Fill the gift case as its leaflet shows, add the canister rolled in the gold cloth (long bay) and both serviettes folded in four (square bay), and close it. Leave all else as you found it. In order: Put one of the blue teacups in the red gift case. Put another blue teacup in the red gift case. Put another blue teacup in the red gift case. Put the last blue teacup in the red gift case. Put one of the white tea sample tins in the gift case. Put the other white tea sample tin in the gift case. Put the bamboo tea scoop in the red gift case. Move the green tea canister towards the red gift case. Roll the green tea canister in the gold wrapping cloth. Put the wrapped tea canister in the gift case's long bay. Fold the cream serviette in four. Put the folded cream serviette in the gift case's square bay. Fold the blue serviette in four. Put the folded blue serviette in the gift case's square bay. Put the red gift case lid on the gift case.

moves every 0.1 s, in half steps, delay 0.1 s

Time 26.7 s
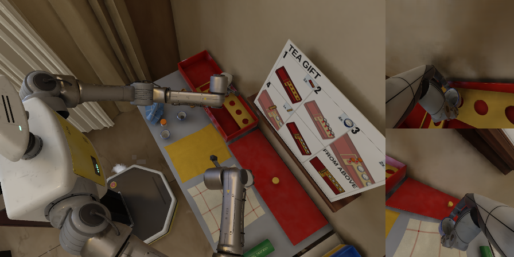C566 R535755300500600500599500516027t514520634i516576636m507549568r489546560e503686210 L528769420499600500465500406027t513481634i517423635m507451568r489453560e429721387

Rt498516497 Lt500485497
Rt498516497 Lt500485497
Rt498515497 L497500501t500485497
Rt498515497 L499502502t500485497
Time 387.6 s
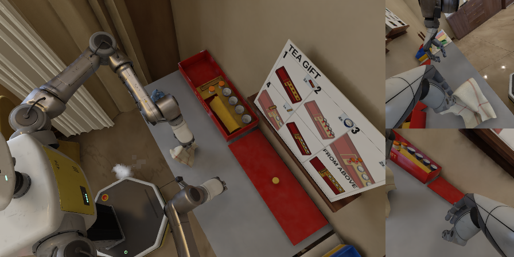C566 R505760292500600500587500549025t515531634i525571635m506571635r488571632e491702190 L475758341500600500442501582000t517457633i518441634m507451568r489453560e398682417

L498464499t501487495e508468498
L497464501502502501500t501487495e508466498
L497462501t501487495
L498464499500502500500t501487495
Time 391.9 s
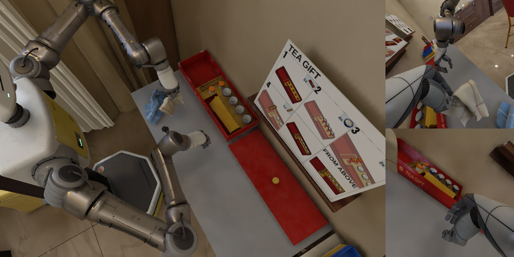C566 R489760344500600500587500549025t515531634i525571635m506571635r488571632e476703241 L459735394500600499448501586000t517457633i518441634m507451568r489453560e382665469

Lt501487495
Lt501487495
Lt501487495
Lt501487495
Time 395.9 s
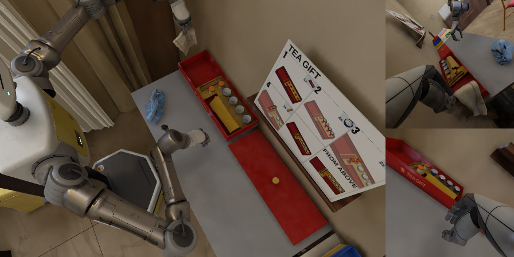C566 R489760345500600500587500549025t515531634i525571635m506571635r488571632e476703243 L475729486512599506451501587000t517457633i518441634m507451568r489453560e383673469

L500556521t501487495e537526475
L497560510503500499500t501487495e527528481
L496556503t501487495
L496542500t501487495
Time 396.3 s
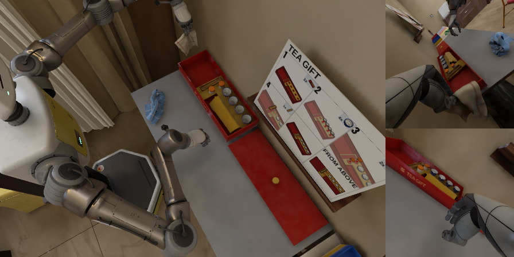C566 R489760345500600500587500549025t515531634i525571635m506571635r488571632e476703243 L476740491512599506451501587000t517457633i518441634m507451568r489453560e387677467

L497524498t501487495
L497510498t501487495
Lt501487495
Lt501487495
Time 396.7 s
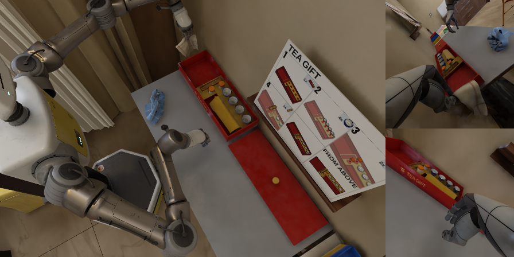C566 R489760345500600500587500549025t515531634i525571635m506571635r488571632e476703243 L476747491512599507451500587000t517457633i518441634m507451568r489453560e389681465

Lt501487495
Lt501487495
Lt501487495
L494496494t501487495
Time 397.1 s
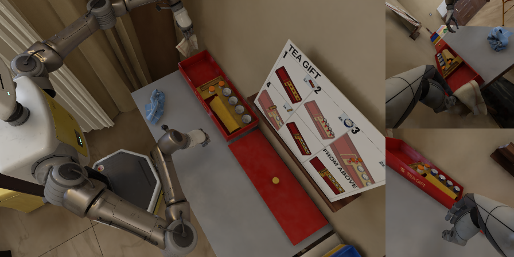C566 R489760344500600500587500549025t515531634i525571635m506571635r488571632e476703243 L476747491512599507451500587000t517457633i518441634m507451568r489453560e389681465

Lt501487495
Lt501487495
Lt501487495
Lt501487495
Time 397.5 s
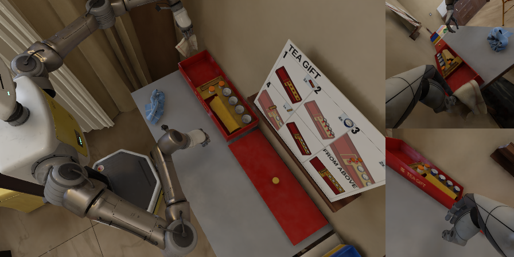C566 R489760345500600500587500549025t515531634i525571635m506571635r488571632e476703243 L475746491512599507451500587000t517457633i518441634m507451568r489453560e388681466

Lt501487495
Lt501487495
Lt501487495
Lt501487495
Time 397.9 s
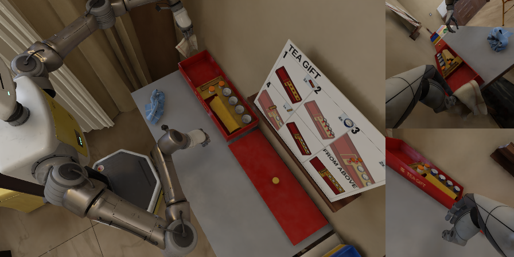C566 R489760345500600500587500549025t515531634i525571635m506571635r488571632e476703243 L476747491512599507451500587000t517457633i518441634m507451568r489453560e388681466

Lt501487495
Lt501487495
Lt501487495
L496498495t501487495
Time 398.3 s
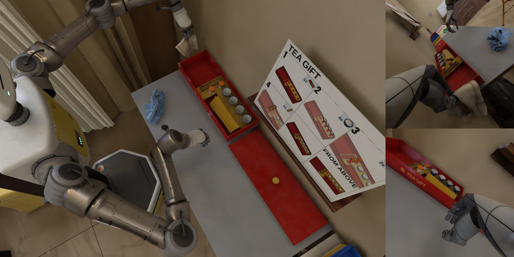C566 R489760345500600500587500549025t515531634i525571635m506571635r488571632e476703243 L476746491512599507451500587000t517457633i518441634m507451568r489453560e388681466

L498502492t501487495
L501508487t501487495
L505514480t501487495
L506516478t501487495
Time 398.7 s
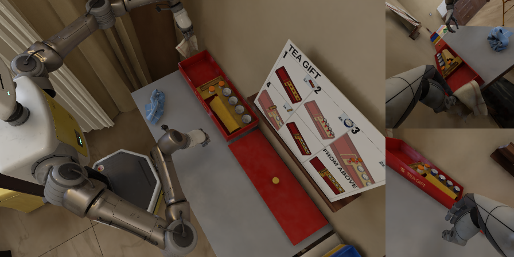C566 R489760345500600500587500549025t515531634i525571635m506571635r488571632e476703243 L476748490512599507451500587000t517457633i518441634m507451568r489453560e388681466

L507514476501498498500t501487495
L508510474t501487495
L508508474t501487495
L510506474t501487495
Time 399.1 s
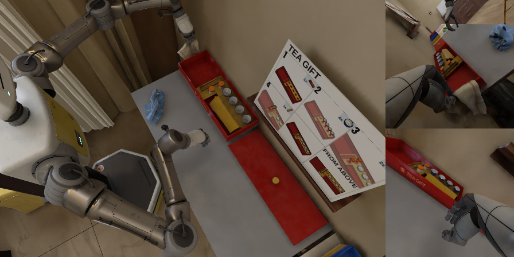C566 R489760345500600500587500549025t515531634i525571635m506571635r488571632e476703243 L478751486512599507451500587000t517457633i518441634m507451568r489453560e387683467

L511504472t501487495
L511504472t501487495
L510504474t501487495
L510504474t501487495
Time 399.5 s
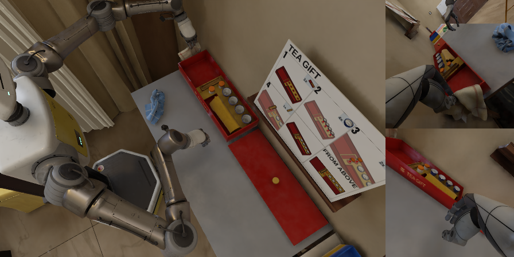C566 R489760344500600500587500549025t515531634i525571635m506571635r488571632e476703243 L481753480512599507451500587000t517457633i518441634m507451568r489453560e387685466

L510506474t501487495e518502489
L510506474t501487495
L510504474t501487495
L510506474t501487495
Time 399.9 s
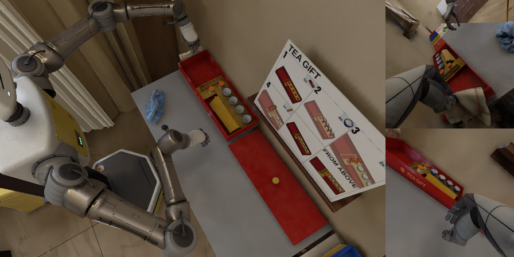C566 R489760344500600500587500549025t515531634i525571635m506571635r488571632e476703243 L484755475512599507451500587000t517457633i518441634m507451568r489453560e388685465

L510506474t501487495
L509508475t501487495
L509510475t501487495
L510512478t501487495
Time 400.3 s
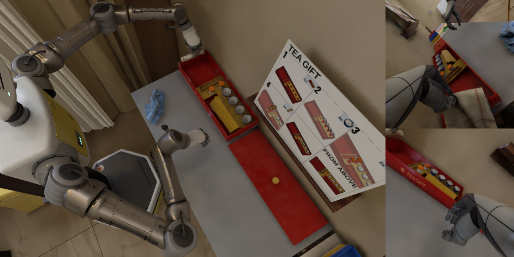C566 R489760344500600500587500549025t515531634i525571635m506571635r488571632e476703243 L487756470512599507451500587000t517457633i518441634m507451568r489453560e390686464

L510512478t501487495
L508514477t501487495
L507516479t501487495
L507516479t501487495
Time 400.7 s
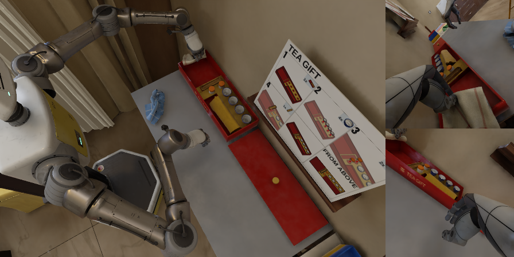C566 R489760344500600500587500549025t515531634i525571635m506571635r488571632e476703243 L490760464512599507451500587000t517457633i518441634m507451568r489453560e393689462

L507516479t501487495
L507516479t501487495e521508482
L508516482t501487495
L508516482t501487495
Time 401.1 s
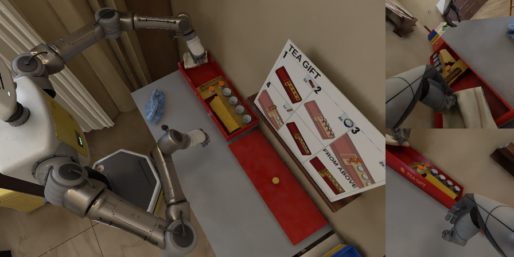C566 R489760344500600500587500549025t515531634i525571635m506571635r488571632e476703243 L491764461512599507451500587000t517457633i518441634m507451568r489453560e394690460

L506518481t501487495
L506516481t501487495
L507516479t501487495
L507516479t501487495
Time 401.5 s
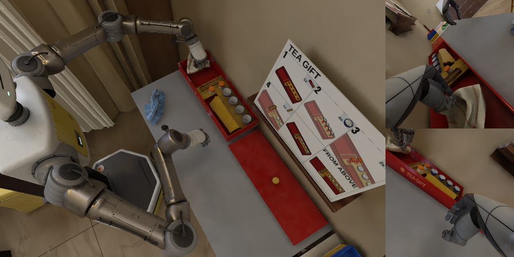C566 R489760344500600500587500549025t515531634i525571635m506571635r488571632e476703243 L494768457512599507451500587000t517457633i518441634m507451568r489453560e397692457

L509516480t501487495
L509516480t501487495
L507516479t501487495
L507514479t501487495
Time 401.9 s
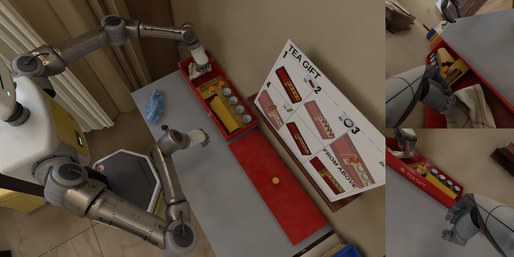C566 R489760344500600500587500549025t515531634i525571635m506571635r488571632e476703243 L497773452512599507451500587000t517457633i518441634m507451568r489453560e400696454

L507514479t501487495
L508510477t501487495
L510502474t501487495
L508496477t501487495
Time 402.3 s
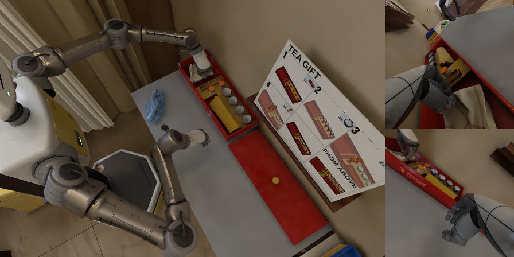C566 R489760344500600500587500549025t515531634i525571635m506571635r488571632e476703243 L499776448512599507451500587000t517457633i518441634m507451568r489453560e402697451

L505494482t501487495
L502496488t501487495
Lt501487495
Lt501487495
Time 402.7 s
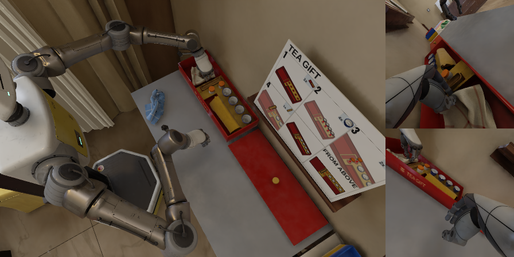C566 R489760344500600500587500549025t515531634i525571635m506571635r488571632e476703243 L501775444512599507451500587000t517457633i518441634m507451568r489453560e403697450

Lt501487495
L497496498t501487495
Lt501487495e512496491
Lt501487495
Lt501487495
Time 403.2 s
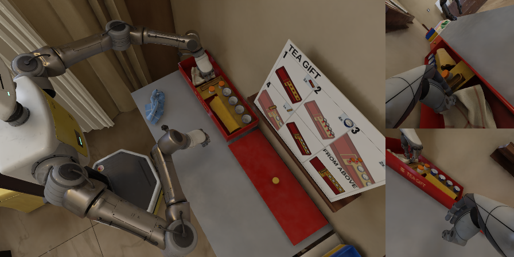C566 R489760344500600500587500549025t515531634i525571635m506571635r488571632e476703243 L501775444512599507451500587000t517457633i518441634m507451568r489453560e404697450

L496498500t501487495
Lt501487495
Lt501487495
Lt501487495
Lt501487495
Lt501487495
R498498499 L494492503t501487495
R498498495 L491480509t501487495
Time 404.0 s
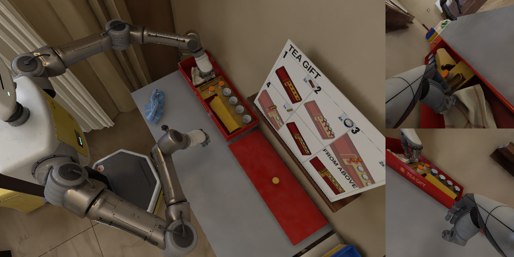C566 R489760344500600500587500549025t515531634i525571635m506571635r488571632e476703243 L501775444512599507451500587000t517457633i518441634m507451568r489453560e403696450

R500496488 L486464517t501487495
R501494482 L481450526499502502500t501487495
R502496480 L479442529t501487495
R503496479 L482442529t501487495
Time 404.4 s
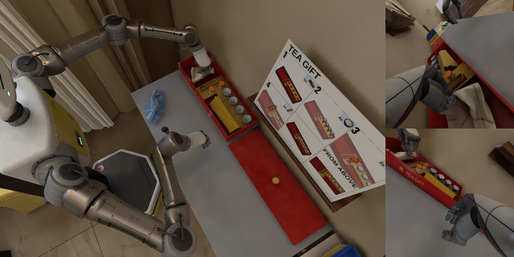C566 R490760342500600500587500549025t515531634i525571635m506571635r488571632e475701240 L498767449512599507451500587000t517457633i518441634m507451568r489453560e401693454

R503496479 L482442529t501487495e488468516
R503496479 L480440528t501487495e488466516
R502496480 L480440528t501487495e492468514
R502494480 L480442528t501487495
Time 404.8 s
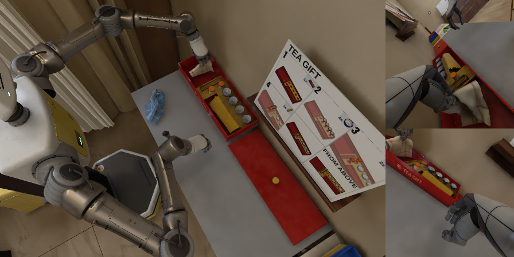C566 R491759337500600500587500549025t515531634i525571635m506571635r488571632e473699235 L495753456512599507451500587000t517457633i518441634m507451568r489453560e395684460

R502496480 L481440526t501487495
R503496479 L480436519t501487495
R503496479 L481436510t501487495
R502496480 L481436496t501487495
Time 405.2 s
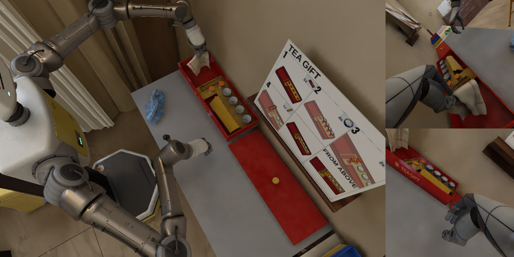C566 R492759333500600500587500549025t515531634i525571635m506571635r488571632e471697231 L491742460512599507451500587000t517457633i518441634m507451568r489453560e392679464

R503496479 L482438483t501487495e484464512
R503496479 L479444472t501487495e484466512
R503496479 L477454459t501487495e484472512
R502496480 L476472450497500501500t501487495e485482510
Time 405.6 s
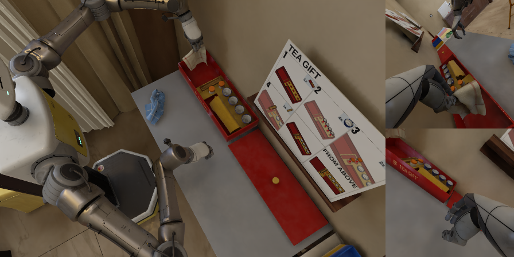C566 R492758328500600500587500549025t515531634i525571635m506571635r488571632e469693227 L488730456512599507451500587000t517457633i518441634m507451568r489453560e387671467

R504494481 L474486444496500503500t501487495e484484507
R504494481 L473496441t501487495e487490507
R502496480 L473504439498500503500t501487495
R501496478 L473506439t501487495
